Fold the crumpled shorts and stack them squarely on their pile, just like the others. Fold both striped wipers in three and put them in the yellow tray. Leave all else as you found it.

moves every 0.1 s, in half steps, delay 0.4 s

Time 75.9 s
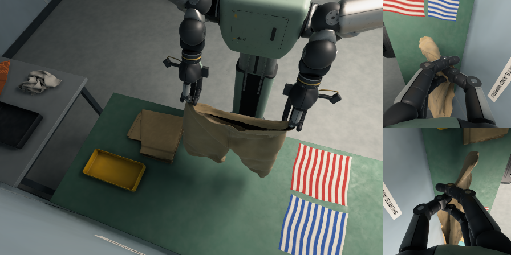C561 R475675373487593465532538587000t500500642i523488640m500514651r477488639e434599452 L554675344487593465468463413000t500499640i523514639m500486650r477498642e636601383

hold
hold
hold
hold
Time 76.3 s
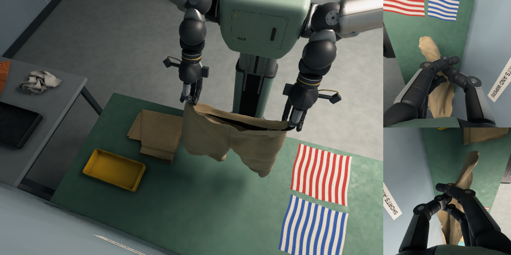C561 R475675373487593465532538587000t500500642i523488640m500514651r477488639e434599452 L554675344487593465468463413000t500499640i523514639m500486650r477498642e636601383

hold
hold
hold
hold
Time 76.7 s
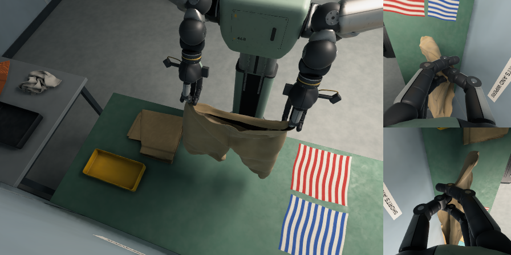C561 R475675373487593465532538587000t500500642i523488640m500514651r477488639e434599452 L554675344487593465468463413000t500499640i523514639m500486650r477498642e636601383

hold
hold
hold
hold
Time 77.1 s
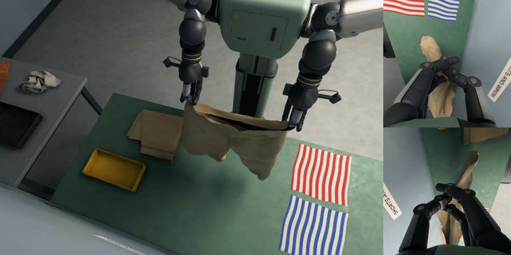C561 R475675373487593465532538587000t500500642i523488640m500514651r477488639e434599452 L554675344487593465468463413000t500499640i523514639m500486650r477498642e636601383

hold
hold
hold
hold
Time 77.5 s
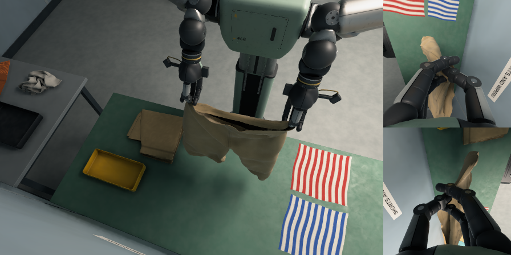C561 R475675373487593465532538587000t500500642i523488640m500514651r477488639e434599452 L554675344487593465468463413000t500499640i523514639m500486650r477498642e636601383

hold
hold
hold
hold
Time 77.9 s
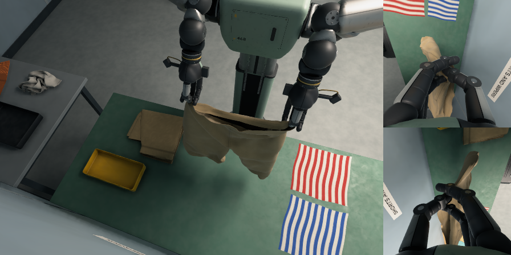C561 R475675373487593465532538587000t500500642i523488640m500514651r477488639e434599452 L554675344487593465468463413000t500499640i523514639m500486650r477498642e636601383

hold
R494500487497500502500 L494500487495500503500
R486502469493500504500 L489502467491500505500
R480504451490500503500 L483504449489500505500
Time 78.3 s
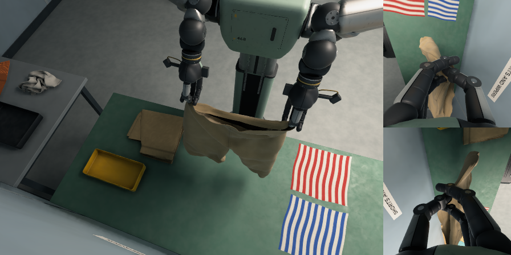C561 R475675373487593465532538587000t500500642i523488640m500514651r477488639e434599452 L554675344487593465468463413000t500499640i523514639m500486650r477498642e636601383

R476506437486500504500 L479506438486500504500
R472506431484500505500e505510474 L474508431484500505500e476506480
R471506429483500506500 L474506427483500506500e476508480
R470504427481500507500 L473504425484500508500e477512477
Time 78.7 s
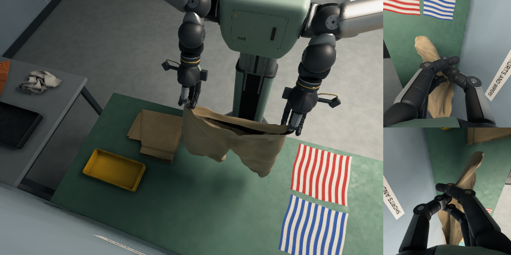C561 R473676368485591462531541586000t500500642i523488640m500514651r477488639e434600450 L552676339485591461468459415000t500498640i523514639m500485650r477498642e635602381

R470506427482500509500 L473506425484500508500
R471506426484500508500 L475506424481500507500
R470508424483500506500 L475506424481500507500
R469508425483500506500 L475506424481500507500
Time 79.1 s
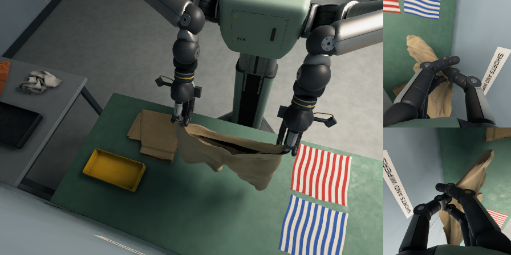C561 R467678352482586452529551581000t500500642i523488640m500514651r477488639e435602445 L547678323483586452470449420000t500498640i523514639m500485650r477498642e630603377

R469506425481500507500e505520466 L473506425481500507500
R471504426481500507500e508520467 L473506425483500506500e478538464
R471504426481500507500e506526464 L473506425482500509500e478542464
R471506426483500506500t500520487e506530464 L475508424482500509500
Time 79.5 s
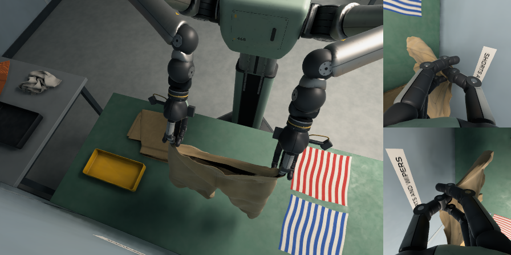C561 R460680334478579442527562574000t500500642i523488640m500514651r477488639e435606437 L541679305479578442473438426000t500498640i523514639m500485650r477498642e625607371

R470506424483500506500e508530463 L475506424481500507500
R469506425481500507500e509532462 L472506423481500507500
R470506427481498507500 L473504425483500506500
R472506435483498506500e499548463 L476504433485500507500
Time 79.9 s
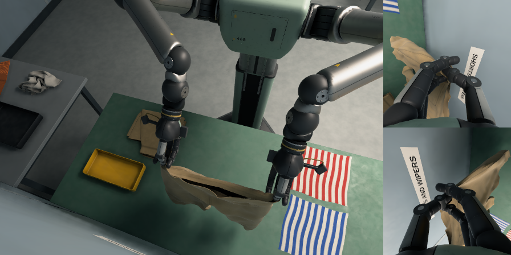C561 R454681317474569433524572565000t500500642i523488640m500514651r477488639e437611430 L534682288475570433476428435000t500498640i523514639m500485650r477498642e620614365

R476504445486500504500e498548466 L479502443485500507500e479546473
R481502458489500505500 L483502457487502506500
R490498469490500503500 L493500469490500503500
R496496486 L498496485
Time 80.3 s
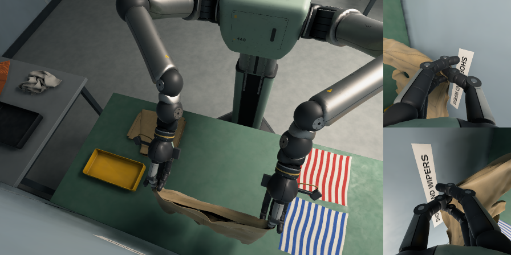C561 R447683300472560425520580556000t500501642i523488640m500515651r477488639e438617422 L528683270473560425479420444000t500498640i523514639m500485650r477497643e613620360

hold
R499496505498500501500
hold
hold
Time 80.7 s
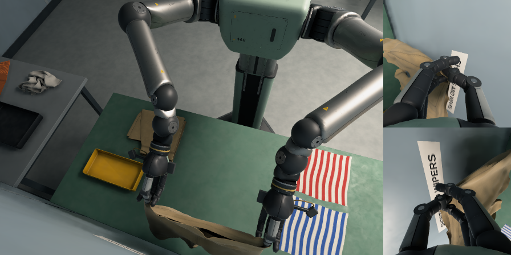C561 R443685290471554421518584550000t500501642i523488640m500515651r477488639e439624417 L525684260471553421481415450000t500498640i523514639m500485650r477497643e610626356

R503508510 L503508510
R507520519502500499500 L507520519
R510532531 L513532532503500501500
R514540543504500500500 L516540542504500500500
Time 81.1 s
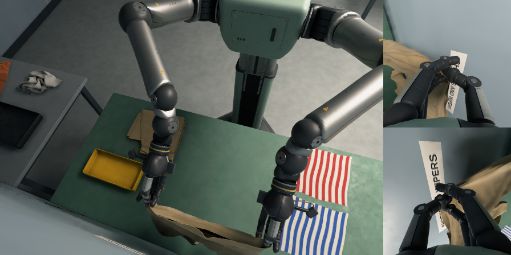C561 R443684291470553420518585550000t500501642i523488640m500515651r477488639e439624417 L525684261471553420481415450000t500498640i523514639m500485650r477497643e610627356

R518546552504500500500 L520542551503500498500
R519546559503500498500 L522544559505500497500
R522544564505500497500 L522542564506500499500
R523536565506500499500e488500512 L523538565506500499500e521504504
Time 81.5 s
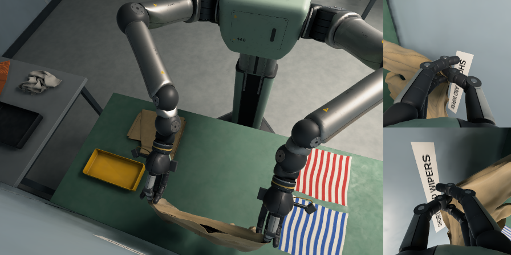C561 R445690295471554421518584551000t500501642i523488640m500515651r477488639e437625418 L526690265471554421481416449000t500498640i523514639m500485650r477497643e612628356

R524534567506500499500e492498510 L524534567
R524532570e490500511 L526532569504500500500
R524536570504500500500 L526534569506500499500
R523536565506500499500 L523536565505500497500
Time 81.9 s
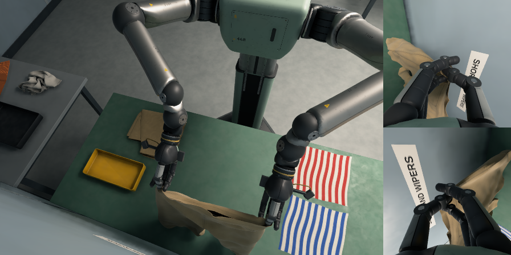C561 R449700307472557423520582554000t500501642i523488640m500515651r477488639e432627422 L531700277472558423480418446000t500498640i523514639m500485650r477497643e618630356

R522542564506502499500 L523542565505500497500e517524497
R521544562506502499500 L521544562506500499500e519536493
R522546559506500499500e487526498 L522544559506498499500
R522548559506500499500e480544498 L522546559506500499500
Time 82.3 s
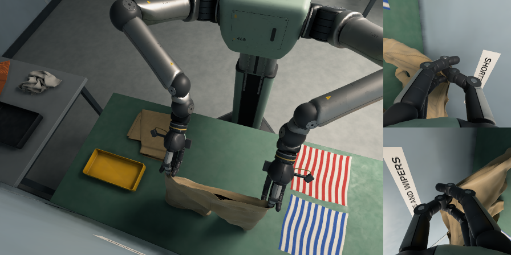C561 R454708322472560425520580557000t500501642i523488640m500515651r477488639e430626425 L536708292472560425479420443000t500498640i523514639m500485650r477497643e624630357

R520550560505500497500e485538498 L520550560505500497500
R519550559505500497500 L519548559505500497500
R518550557506500499500 L521550557506500499500
R520552556506500499500 L523552556506500499500
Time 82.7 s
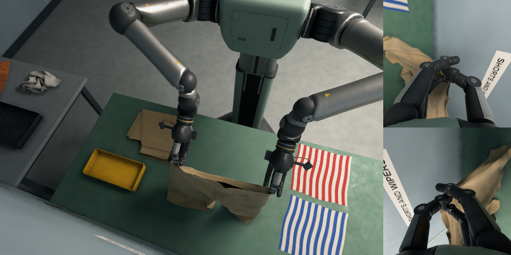C561 R459718334473564428522577560000t500501642i523488640m500515651r477488639e427629425 L541718304473564428478423440000t500498640i523514639m500485650r477497643e628636357

R521552553504500500500 L522552555e506548491
R520554556504500500500 L520554556505500497500e504552491
R520552556506500499500e502542485 L520554556506500499500e502540492
R520552556506500499500e495556489 L520550556506500499500
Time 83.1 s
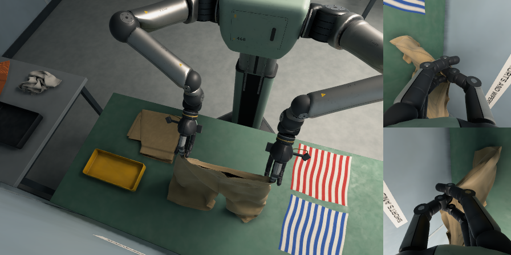C561 R463729347474567431523574563000t500501642i523488640m500515651r477488639e425636424 L545729317474567431477426437000t500498639i523514639m500485650r477497643e629640356

R518554557508500498500 L520552556508500498500e503542493
R517552555508502498500 L518552557508500498500e508554498
R519552554508502498500 L520552556507498496500e503552498
R522554555508500498500 L521554553507500496500e496544498
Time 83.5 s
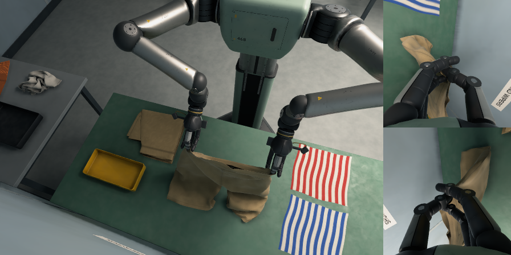C561 R468741358475570433524571566000t500501642i523488640m500515651r477488639e426643421 L550742328475570433476429434000t500498639i523514639m500485650r477497643e630649354

R521556553508500498500 L519556554508500498500
R517558555508500498500 L519554554508500498500e513554506
R516552553506500499500 L519550554508500498500e521552511
R519554554508500498500e505554497 L519554554508500498500t500486491
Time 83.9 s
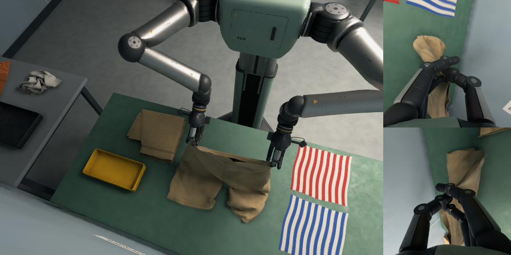C561 R472753370476574437526567570000t500501642i523488640m500515651r477488639e428653417 L554753340477574437474433430000t500498639i523514639m500485650r477497642e630659353

R521556553508500498500e494568513 L519556554506500499500e514538512
R518556552508500498500e495566515 L516554553506500499500e517536513
R517556555508500498500e502556511 L519554554508500498500e511530510
R518552552508500498500e495556519 L517552551508500498500e494518501
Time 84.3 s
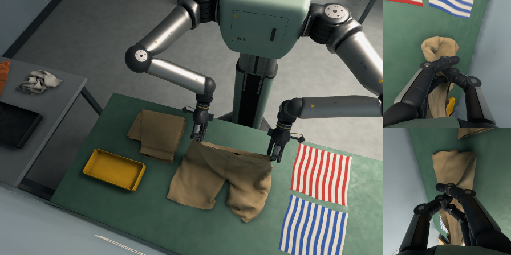C561 R476766381478578441527562573000t500501642i523488640m500515651r477488639e431663413 L558766351479579442473438426000t500498639i523514639m500485650r477497642e632670354

R521554553510500497500e495550522 L517554551510500497500e477516493
R518556552510500497500 L517554548510500497500e482522497
R517558551511500495500e503524505 L517556551512500497500e497532507
R519556550511500495500e496526516 L519558550512500497500e506542513
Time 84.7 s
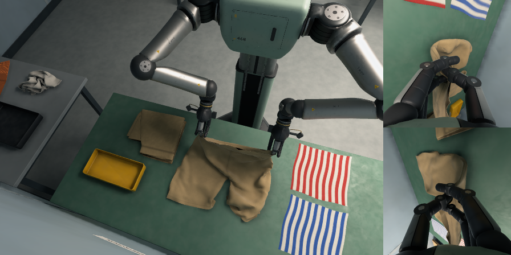C561 R480779392480582446528557577000t500501642i523488640m500515651r477488639e430677416 L563779362481582446472443423000t500498639i523514639m500485650r477497642e634678357

R521554553511500495500e495530519 L520556551512502497500e511544519
R520552556511500495500e499530514 L522554555512502497500e517548525
R521546557513500494500i500499500e498532520 L521548557512500497500e527548533
R520544560516500495500e492536533 L522544559514500496500e538552540
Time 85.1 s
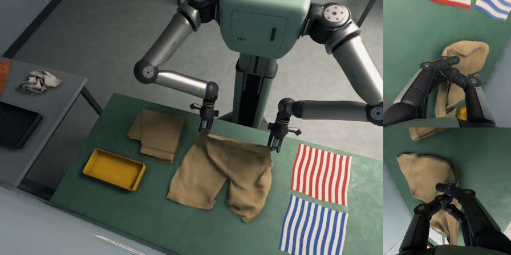C561 R484792402482586453530550581000t500501642i523488640m500515651r477488639e431687419 L566791373483587453470450419000t500498639i523514639m500485650r477498642e631684357

R521536557515500493500e494532529 L521536557513500494500e540544543
R519528554513500494500e497528525 L521528553513500494500e540538543
R515520544511500495500e492524529 L517520543511500498500e531526532
R512514535508498498500e492518526 L514514534508500498500e519516519
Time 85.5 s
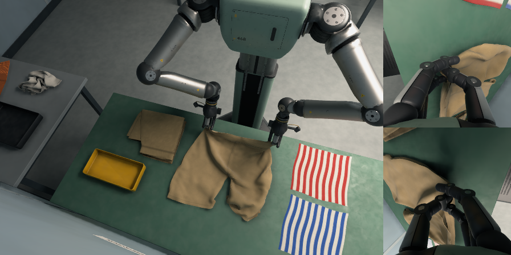C561 R488803415485591461531542585000t500501642i523488640m500515651r477488639e430695424 L571803385486591461469459414000t500498639i523514639m500486650r477498642e634694362

R507508519503500498500 L508508521
R502502508502500499500 L502502508502500499500
hold
hold
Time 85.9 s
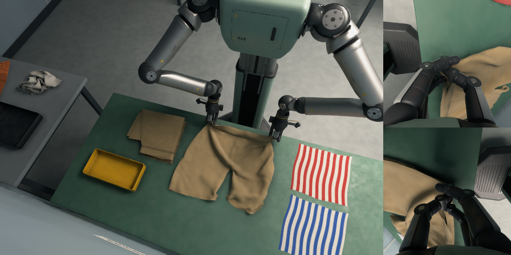C561 R492809425488595470533533589000t500501642i523487640m500515651r477488639e429703431 L575809395489595469467467411000t500498639i523514639m500486650r477498642e642702371

R499500503
hold
R499500503502500499500 L500500504503500501500
R501502502508500498500e490506518 L499504503506500499500
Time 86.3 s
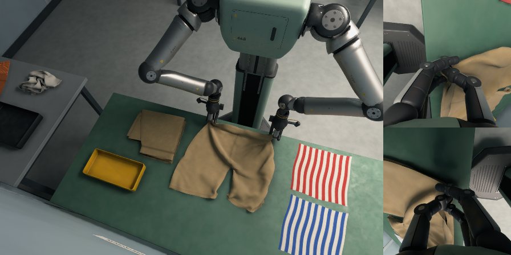C561 R493810427489595471533531589000t500501642i523487640m500515651r477488639e429704432 L575810397490595471467469411000t500498639i523514639m500486650r477498642e642703372

R500506500511500495500e485510530 L500506500510500497500
R498508501511500495500e487510529 L502506499513500494500
R498506501511500495500e492506521 L503504501511500495500
Le505506509
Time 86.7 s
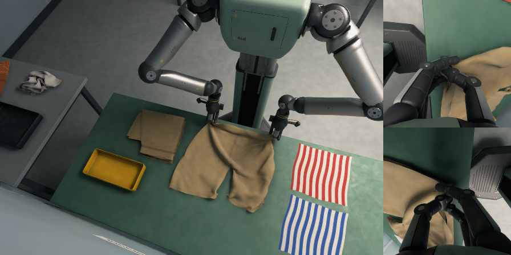C561 R493810427489595472533530590000t500501642i523487640m500515651r477488639e429704432 L575810397489595472467470410000t500498639i523514639m500486650r477498642e643704372

L503502501503500498500
L503500501502500499500
hold
hold
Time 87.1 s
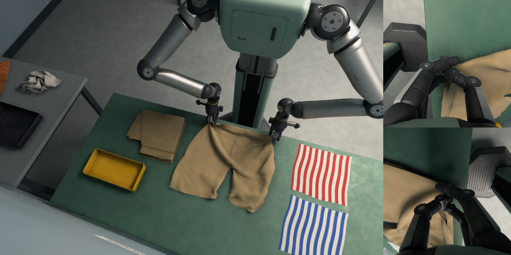C561 R493811427493598480534521592000t500501642i523487640m500515651r477488639e426706438 L575811397492598479466478408000t500498639i523514639m500486650r477498642e645706375

Rm500471487 Li500500501
Rt500511491i500507502m500476489r500506502 Lt500493495i500493503m500520490r500498500
Rt500492500i500517504m500493494r500521506 Lt500510502i500483505m500505495r500488503
Rt500475503i500529506m500507495r500533507 Lt500526505i500471506m500491497r500479504
Rt500472504i500530505m500512497 Lt500529506i500469505m500489497r500480504
Rt500474503m500513498r500525502 L499500503t500528505m500488498r500486502
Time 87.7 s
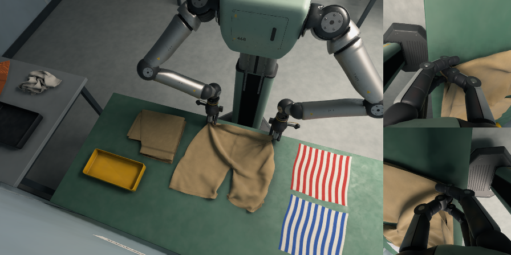C561 R493811427493598480534521592000t500501642i523487640m500515651r477488639e426706438 L575811397493598480466479408000t500498639i523513639m500486650r477498642e646706376

Rt500487501i500513501m500507499r500519500 L499500503t500514502i500486501m500494499r500494501
Rt500496500m500501499r500507500 Lt500505501i500494500m500498500
Rm500499500r500499500
Lt500499500
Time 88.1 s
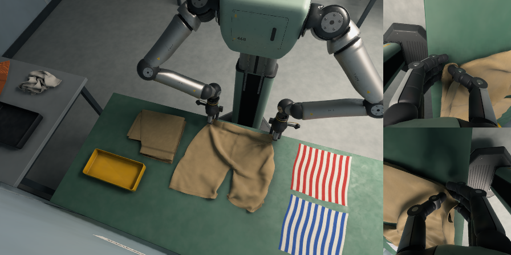C561 R493811427493598480534521592017t500485644i523512645m500519647r477515646e426706438 L575811397493598480466479408017t500515643i523488646m500480647r477481646e646706376

hold
hold
hold
hold
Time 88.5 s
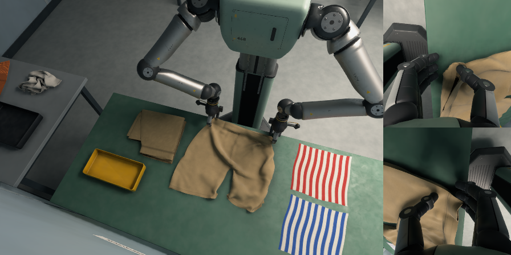C561 R493812427493598480534521592035t500473645i523525646m500525646r477528646e426706438 L575811397493598480466479408036t500528645i523475647m500474646r477475647e646706376

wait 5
R498496508 L507496507
R494492518 L514490512
R495484522502502499500 L517484513502502499500
R495478519504502500500 L518478510503502498500
R497474511508504498500 L515474505508504498500
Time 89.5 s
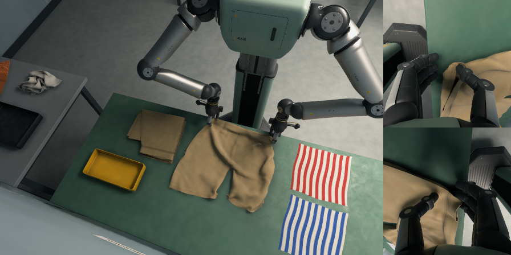C561 R493811427493598480534521592034t500473645i523525647m500525646r477526646e426706438 L575811397493598480466479408035t500527645i523475647m500474647r477475647e646706376

R498470504513506494500 L509470499514506496500
R497466499515506493500 L507466496515506493500
R499464498515506493500 L504464495514506492500
R499466498514506496500 L503466498512506493500
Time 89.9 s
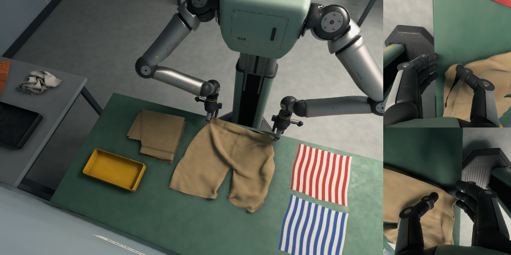C561 R492808431493598483535519592034t500473645i523525647m500525646r477525646e424705440 L579808399494598483465481408035t500527645i523475647m500474647r477475647e649704377

R498468501512506497500 L502468499513504494500
R500472500510504497500 L502474499511504495500
R500480500508504498500 L502480499507504496500
R500488500 L498488501
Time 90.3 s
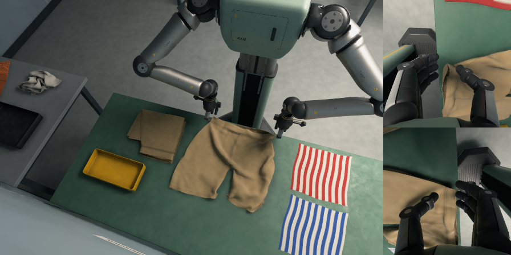C561 R491800431498600493540507591034t500473645i523525646m500525646r477525646e423702440 L580800398497600493460492409035t500527645i523475647m500474647r477475647e648701374

L498494501
hold
hold
hold
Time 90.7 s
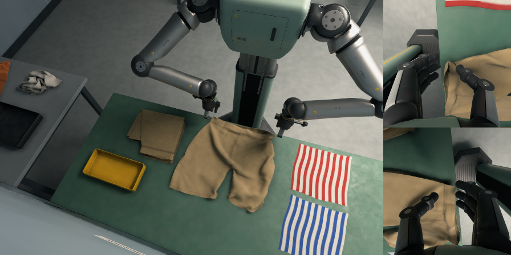C561 R491795430499600500543500590034t500473645i523525646m500525646r477525646e422698437 L581795398499600500457499410035t500527645i523475647m500474647r477475647e646699371

hold
R500500500
R502502499 L498500501
hold
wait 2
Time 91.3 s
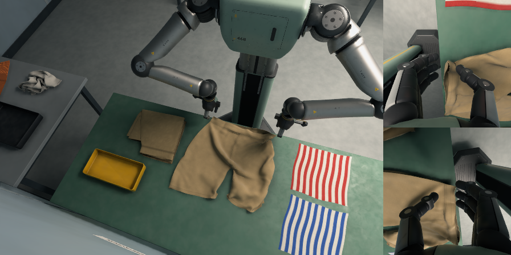C561 R491795430499600500543500590034t500473645i523525646m500525646r477525646e422698437 L581795398500600500457500410035t500527645i523475647m500474647r477475647e645699371

B500502498
B499510492
B497522482
B495535472
B494546463
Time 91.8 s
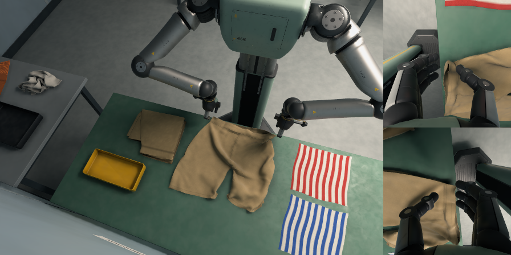C561 R492796430499600500543500590034t500473645i523525646m500525646r477525646e422698436 L580795398500600500457500410035t500527645i523475647m500474647r477475647e645699371

B494554456
B493559451
B493562449
B493561450
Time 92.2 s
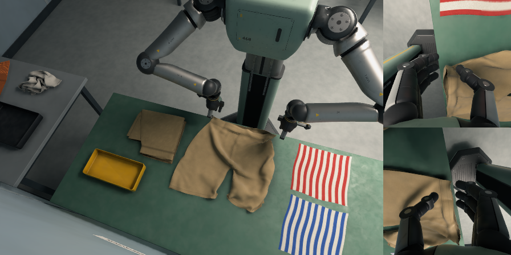C561 R499796431500600500549500587034t500473645i523525646m500525646r477525646e429698441 L585795394500600500451500413035t500527645i523475647m500474647r477475647e649699364

B494557454
B494551458
B495541465
B496530475
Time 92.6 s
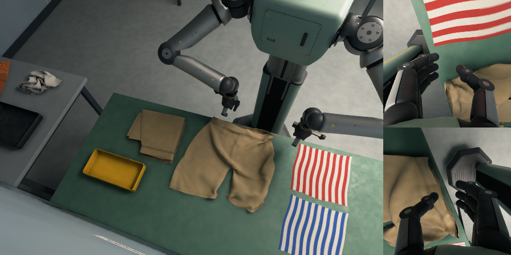C561 R519796432499600500561500579034t500473645i523525646m500525646r477525646e450698452 L599795382500600500439499421035t500527645i523475647m500474647r477475647e656699344

R494500506 B498518485
hold
hold
hold
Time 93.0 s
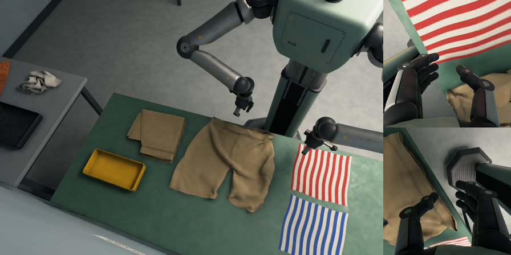C561 R535795430499600500570500572034t500473645i523525646m500525646r477525646e470698459 L609795371499600500430500428035t500527645i523475647m500474647r477475647e661699326

hold
L507500500
hold
hold
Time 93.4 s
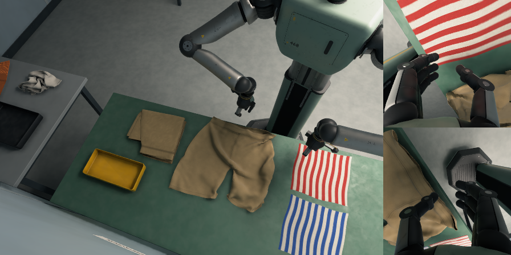C561 R536796430500600500571500570034t500473645i523525646m500525646r477525646e474698460 L609795370500600500429500430035t500527645i523475647m500474647r477475647e660699322

hold
hold
R503496498500506500500t500497500i500504500m500504500r500503500 L489488490500506500500t500502500i500497500m500498500r500497500
R509494492500514500500t500493500i500507500m500507500r500507500 L477476477500512500500t500506500i500493500m500494500r500494500
